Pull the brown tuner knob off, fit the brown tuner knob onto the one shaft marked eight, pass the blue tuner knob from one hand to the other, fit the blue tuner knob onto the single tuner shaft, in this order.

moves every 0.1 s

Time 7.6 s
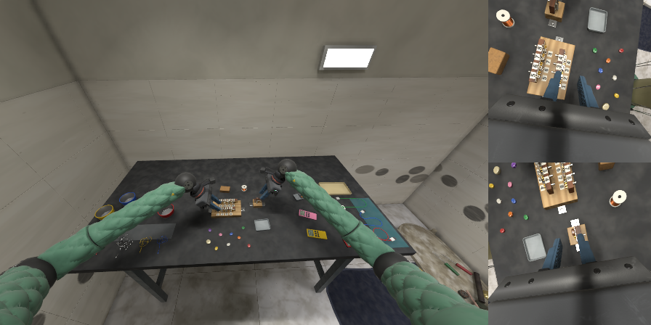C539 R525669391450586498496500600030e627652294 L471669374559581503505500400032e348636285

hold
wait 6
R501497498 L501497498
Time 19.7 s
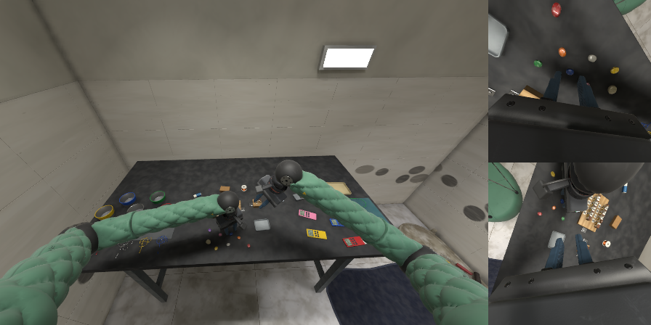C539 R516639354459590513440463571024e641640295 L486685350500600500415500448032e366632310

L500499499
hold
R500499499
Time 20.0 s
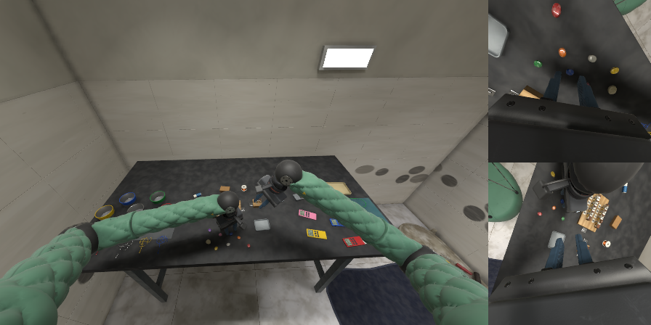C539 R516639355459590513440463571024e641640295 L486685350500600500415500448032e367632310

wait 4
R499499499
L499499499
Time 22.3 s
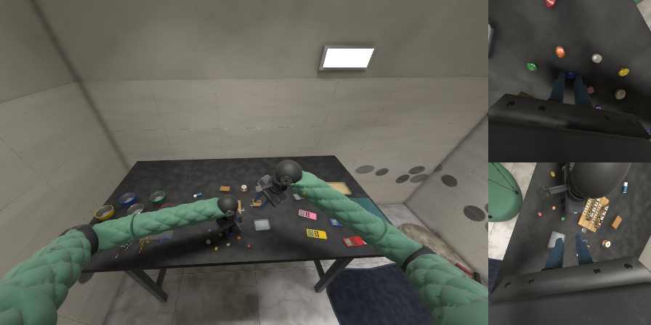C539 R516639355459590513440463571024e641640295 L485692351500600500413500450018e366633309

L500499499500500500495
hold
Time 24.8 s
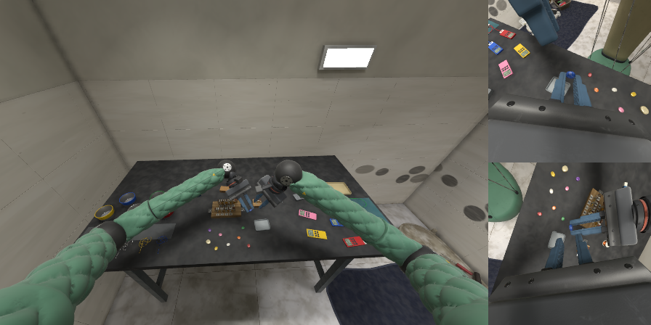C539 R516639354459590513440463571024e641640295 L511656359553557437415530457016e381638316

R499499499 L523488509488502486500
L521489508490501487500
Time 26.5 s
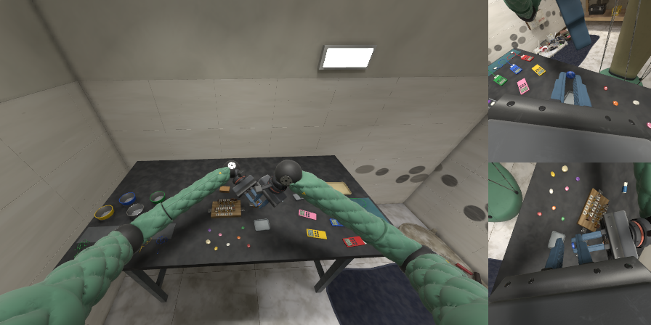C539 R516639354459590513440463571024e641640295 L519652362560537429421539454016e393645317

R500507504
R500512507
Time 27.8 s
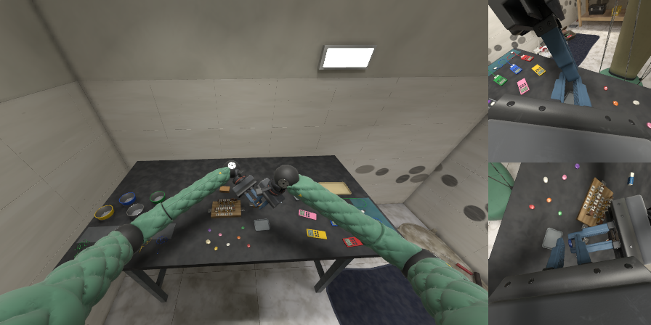C539 R517650361459590513440463571021e641642292 L519652362560537429421539454016e393645317

hold
hold
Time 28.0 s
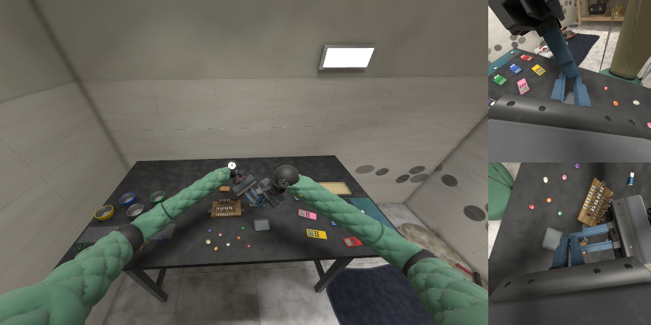C539 R517650361459590513440463571007e641642292 L519652362560537429421539454016e393645317

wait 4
L499498499500500500518
hold
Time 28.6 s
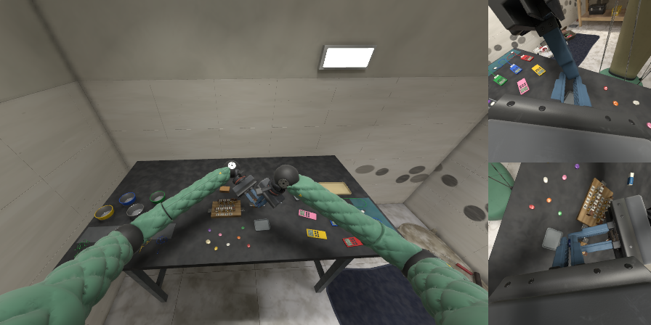C539 R517650361459590513440463571006e641642292 L519652362560537429420539454016e393645317

hold
hold
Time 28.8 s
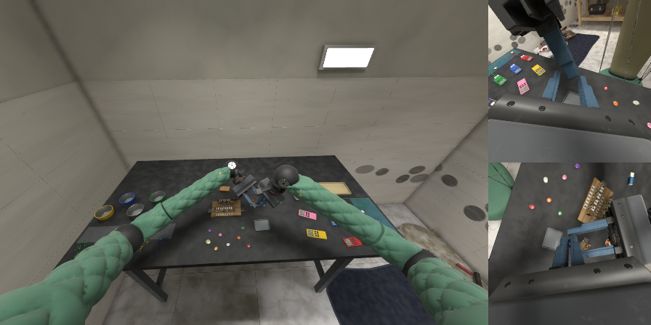C539 R517650361459590513440463571006e641642292 L519652362560537429420539454034e393645317

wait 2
L498499501
L496498503
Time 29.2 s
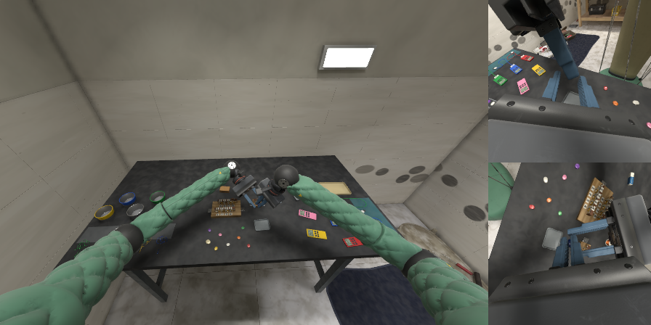C539 R517650361459590513440463571006e641642292 L519652363560537429420539454034e393645317

R499498500 L492496506
R499497501 L486495509501499500500
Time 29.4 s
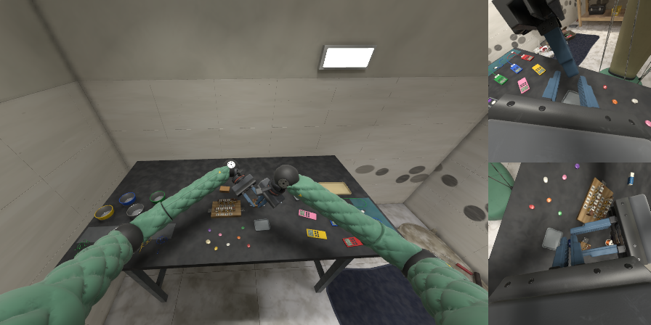C539 R517650361459590513440463571006e641642292 L518651364560537429420539454034e393644317

R499498505498502501500 L483495509503498502500
R499501513495506503500 L482496504506497504500
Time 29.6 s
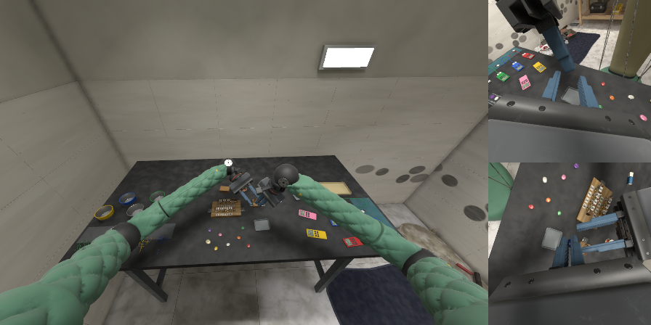C539 R517650362459590512441463572006e640642293 L514650366560539430421539453034e390643317

R499506521493509505500e487510502 L484496498510495505500
R499509525491512506500 L487498493513493506500
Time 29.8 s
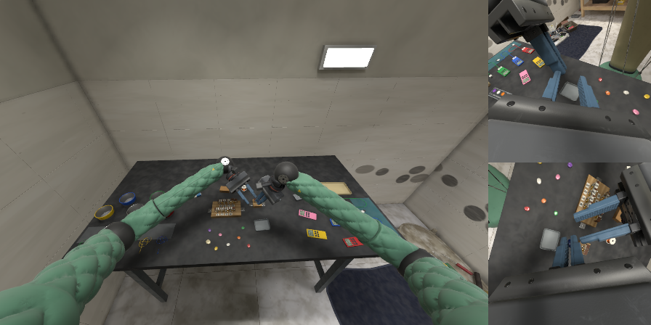C539 R518651367456589510447466578006e639643293 L511650366561546435421539453034e386641316

R500512527489514507500 L489499491514491508500
R501513528489514507500 L491499490515491508500
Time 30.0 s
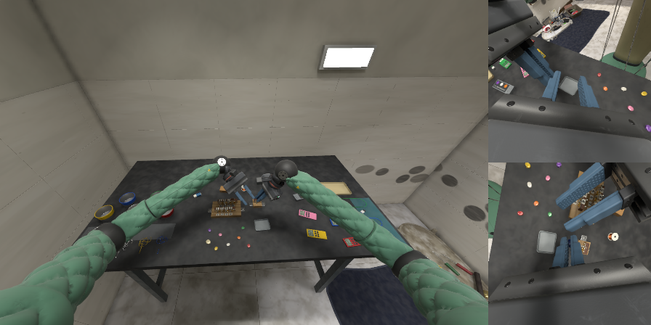C539 R518654373452588507458470586006e636646293 L509650365562556445422540452034e379639314

R500516528489513507500 L491499490515491508500
R501516527488513506500 L490499490515491508500
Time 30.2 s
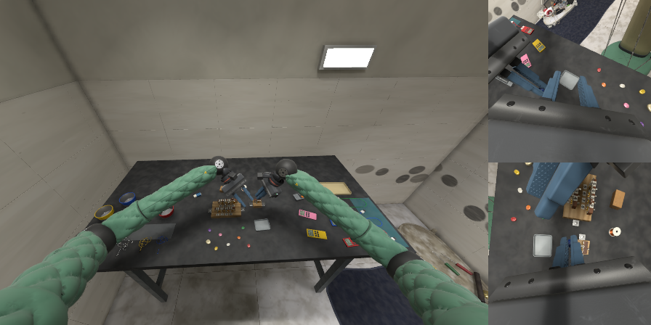C539 R518658380448585504468476592006e633648293 L507650363562566456423541451034e374636312

R500518524488513506500 L490499491515491508500
R500521522487514506500e480513501 L490498491515491508500
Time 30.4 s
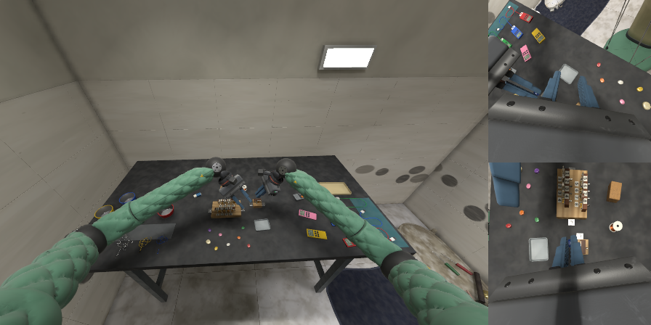C539 R518662385445583501478484596006e630650294 L505650361560573468423542451034e369634310

R500522518488512505500e480513501 L491498491514492508500
R500521514490510504500 L492497492513493507500
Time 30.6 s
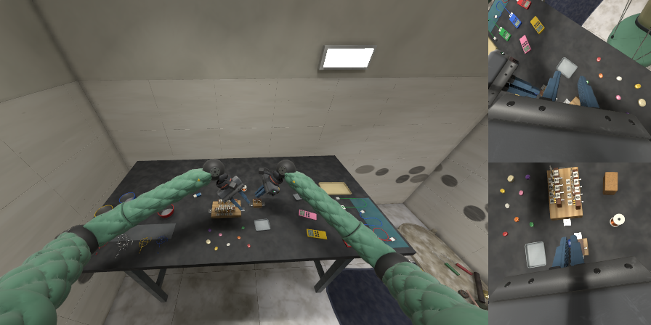C539 R518667389441581498488493599006e626653293 L503650359557580480424542451034e365632308

R501516510493507503500 L493497494510494505500
R501510504496504502500 L495498495507496504500
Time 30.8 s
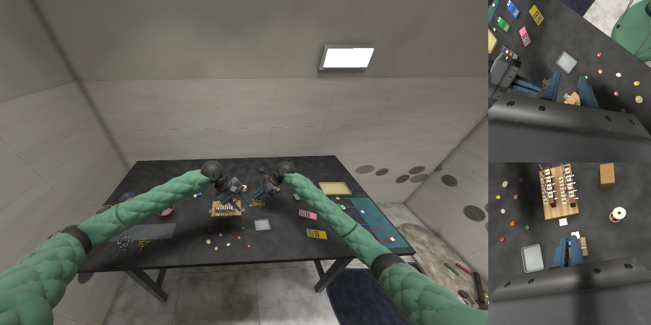C539 R518671392439579497494499600006e624654293 L501649358555583490425543451034e362631307

R500504501 L498499496504498502500
R500501500
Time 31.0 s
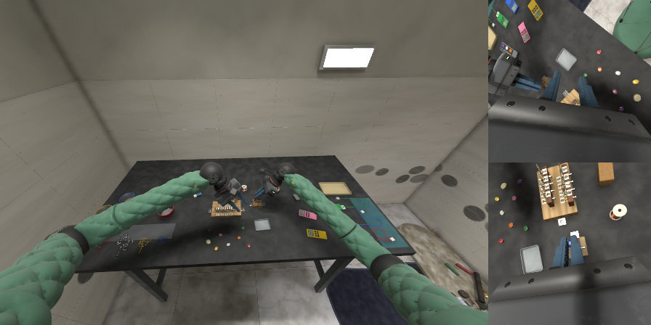C539 R518672392438579497495500600006e624655293 L501649358553584493425543451034e361630307

hold
hold
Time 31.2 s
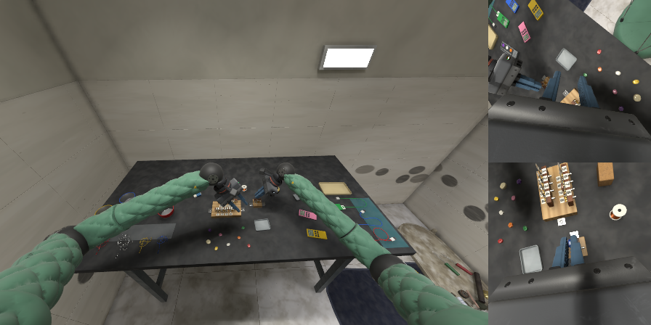C539 R518672393438579497495500600006e624655293 L500649357553584494425544451034e361630306

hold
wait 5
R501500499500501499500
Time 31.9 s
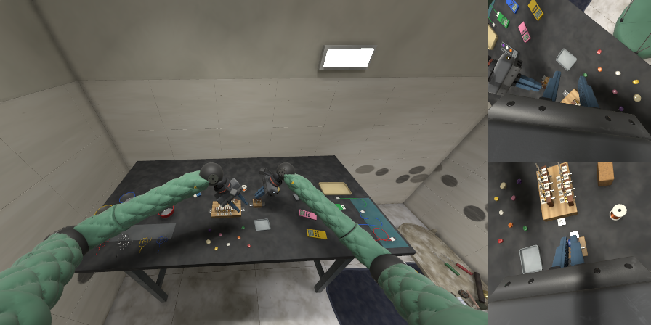C539 R518672393438579497495500600006e624655293 L501649357553584494425544451034e361630306

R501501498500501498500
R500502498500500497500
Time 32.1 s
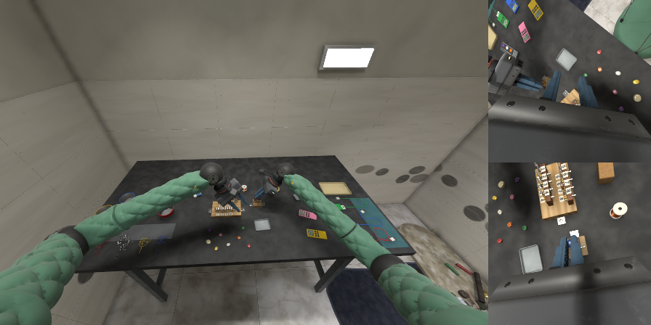C539 R519673392439580497496500600006e624654293 L501649357553584494425544451034e361630306

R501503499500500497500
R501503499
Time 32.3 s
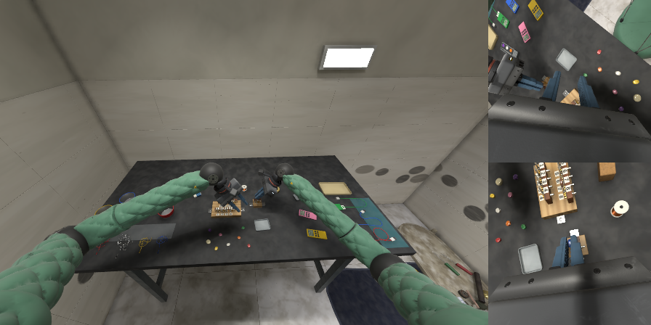C539 R519674392442581497496500600006e624654294 L501649357553584494425544451034e361630306

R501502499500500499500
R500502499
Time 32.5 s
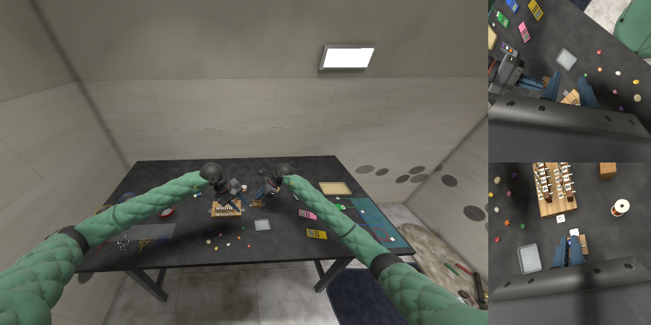C539 R519675392442581497496500600007e624654294 L501649357553584494425544451034e361630307

R500503499
hold
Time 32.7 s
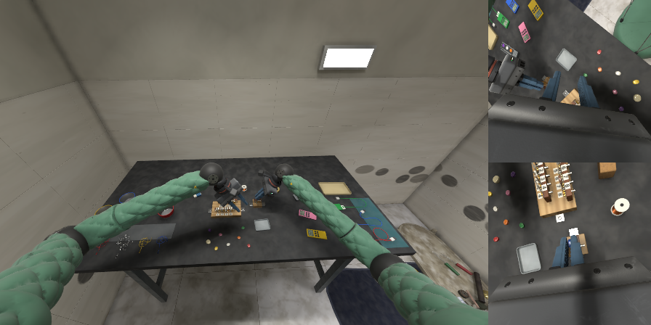C539 R519675393442581497496500600006e624654294 L501649358553584494425544451034e361630307

R499502498
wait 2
R499502498500500496500
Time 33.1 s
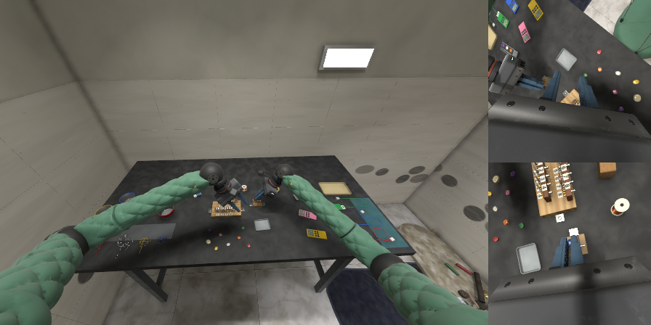C539 R519675393442581498496500600006e624654294 L501649358553584494425544451034e361630307

R499503499500500493500
R499503499500500495500
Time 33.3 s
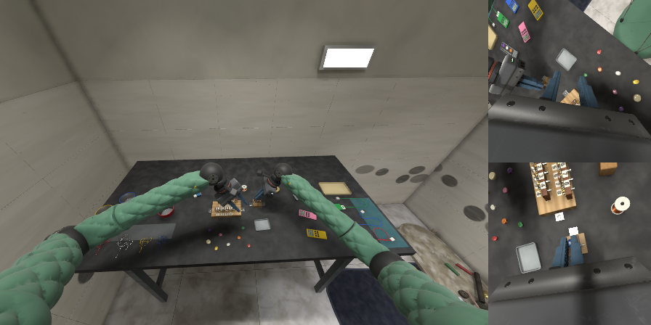C539 R519676393446584498496500600006e624653296 L501649358553584494425544451034e361630307

R500502499500500498500
hold
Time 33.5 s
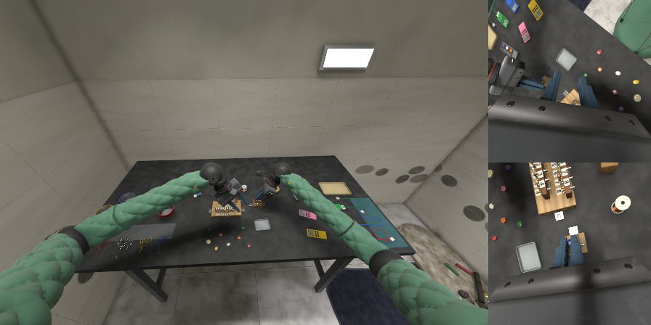C539 R519676393448585498496500600006e624653296 L501649358553584494425544451034e361630307

hold
R500503499500500500506
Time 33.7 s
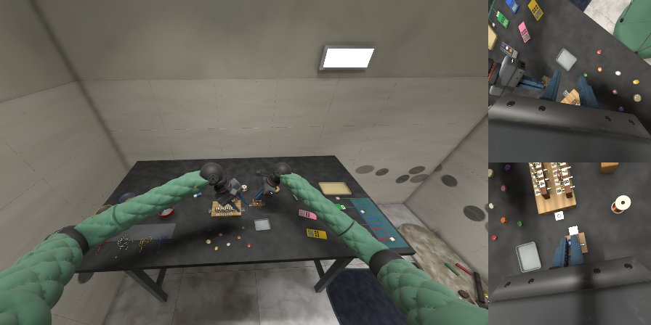C539 R519676393448585497496500600006e624653296 L501649358553584494425544451034e361630307

R500504499
R500505499
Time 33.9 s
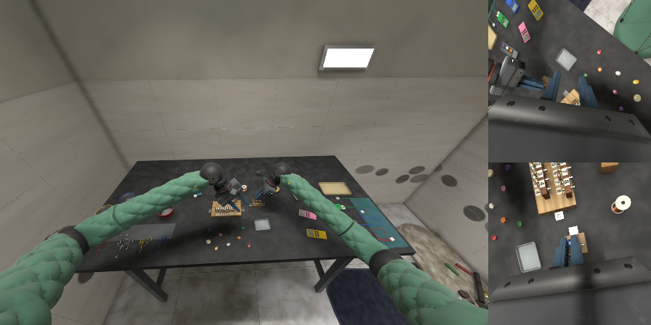C539 R519676393447585497496500600007e624653296 L501649358553584494425544451034e361630307

R500506499
R500507499
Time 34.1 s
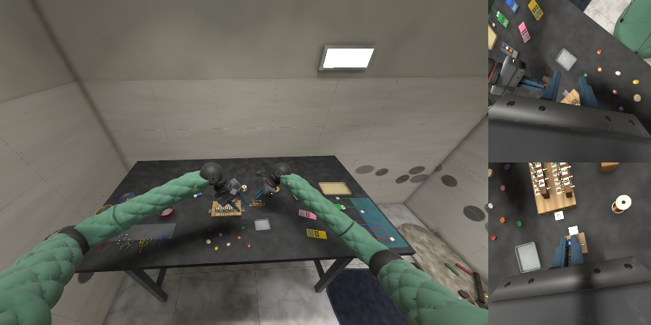C539 R519677393447585497496500600007e624653296 L501649358553584494425544451034e361630307

R500507499
hold
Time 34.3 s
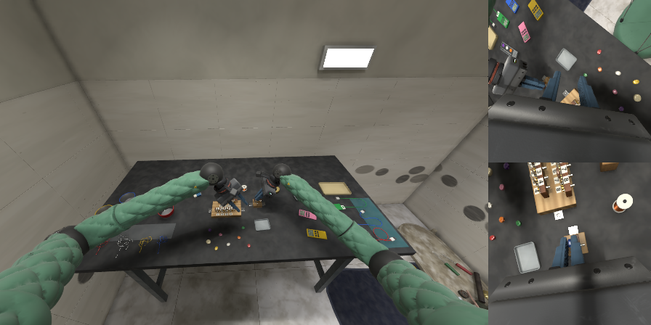C539 R519677393447585497496501600007e624653296 L501649358553584494425544451034e361630307

hold
R500501499
R500499499
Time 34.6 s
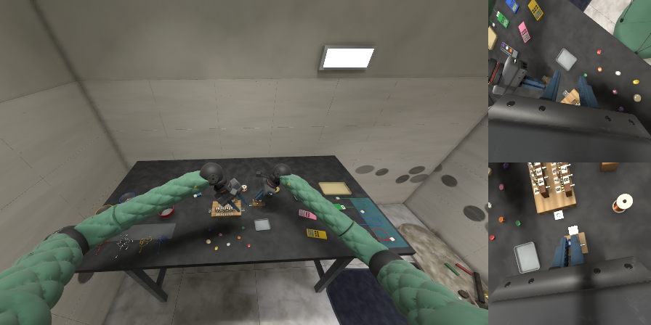C539 R519677393448585497496500600007e624653296 L501649358553584494425544451034e361630307

R500498499
hold
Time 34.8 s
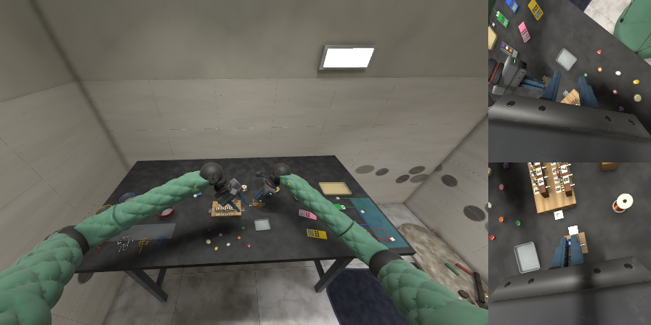C539 R519677392448585497496501600007e624653296 L501649358553584494425544451034e361630307

R500497499
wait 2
L500499499
hold
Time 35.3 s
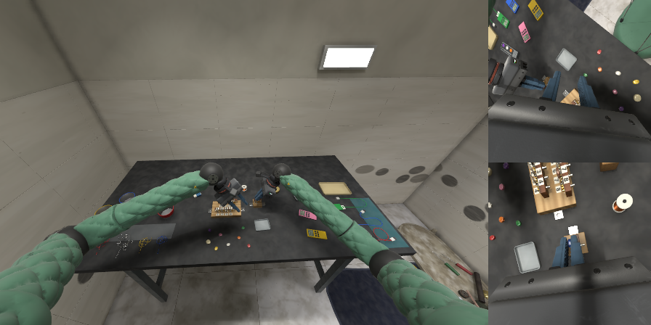C539 R519677392448585497496500600007e624653295 L500649357553584494425544451034e361630306

R501497499
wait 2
R500501499
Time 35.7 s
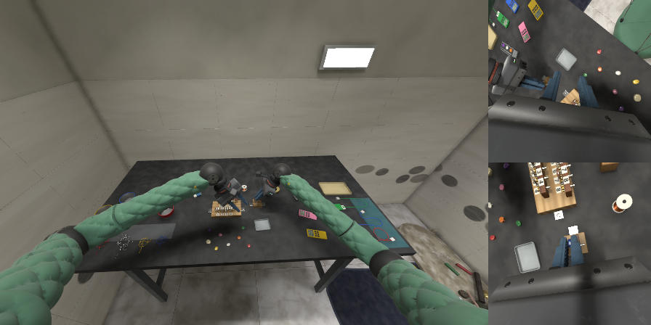C539 R519677392448585497496500600007e624653295 L501649357553584494425544451034e361630306

R500504499
hold
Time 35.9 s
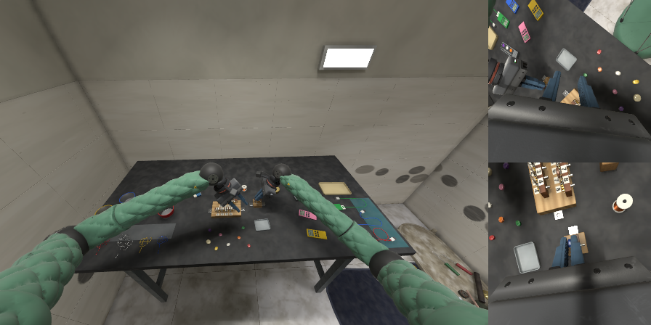C539 R519677393448585498496500600007e624653296 L501649358553584494425544451034e361630307

hold
hold
R500502499
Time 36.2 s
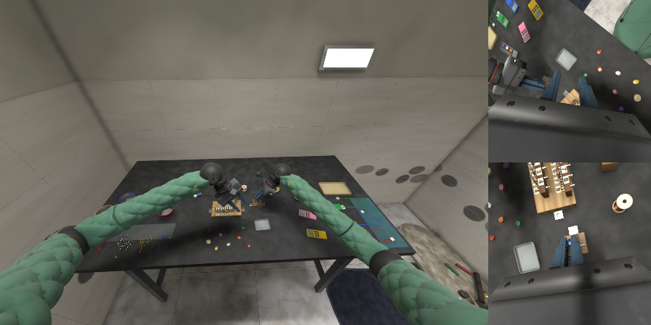C539 R519677393447585498496500600007e624653296 L501650358553584494425544451034e361630307

R500501499500500500519
hold
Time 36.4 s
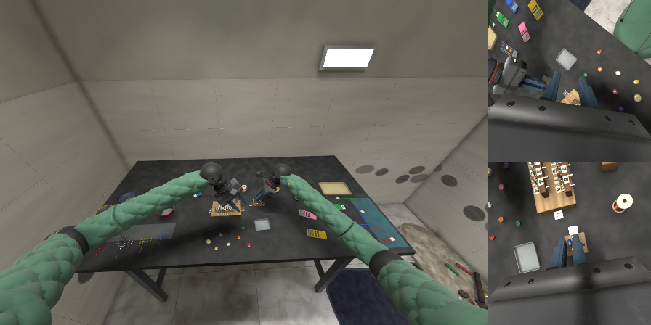C539 R519677393447585497496500600012e624653296 L501650358553584494425544451034e361630307

hold
hold
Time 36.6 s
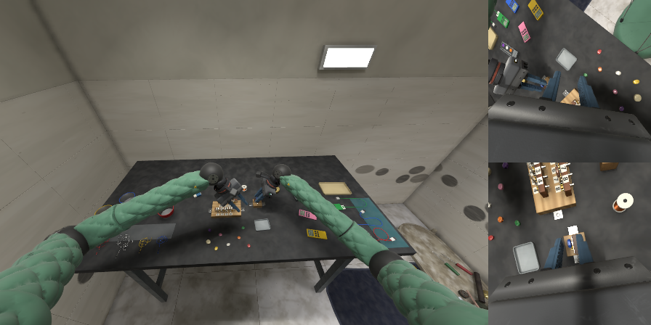C539 R519678392447585497496500600026e624653295 L501649358553584494425544451034e361630306

R501497498
R501494498e494501503
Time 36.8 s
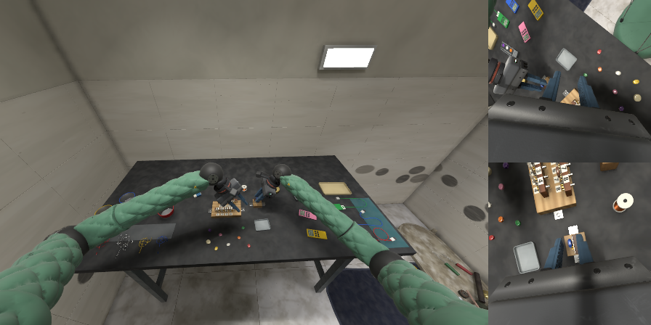C539 R519677392447585497496500600026e624653295 L501649357553584494425544451034e361630306

R501490499
R502479499
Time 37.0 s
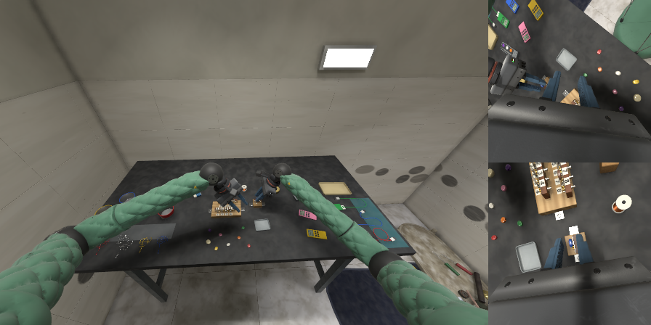C539 R519676392447585497496500600026e624653295 L501649358553584494425544451034e361630306

R507468500500500500509
R517462501
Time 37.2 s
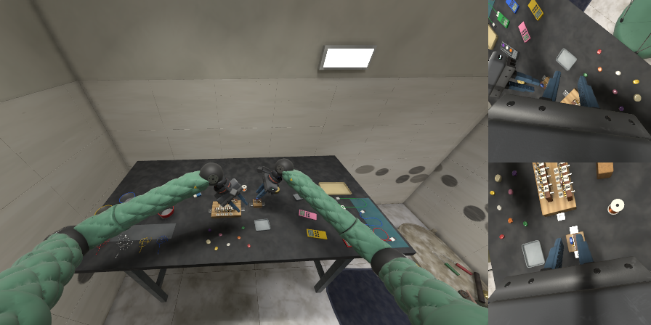C539 R521667392447585498496500600034e625651297 L501650357553584494425544451034e361630306

R527461501500500500528
R537467500e519486501
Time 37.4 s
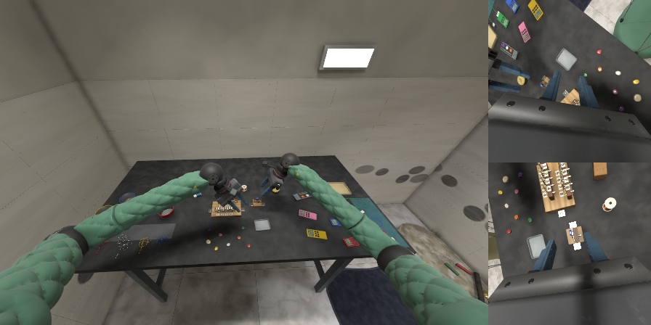C539 R528659393448585498496500600054e630647297 L501650357553584494425544451034e361630306

R543474501500500500506e520488496
R535483501
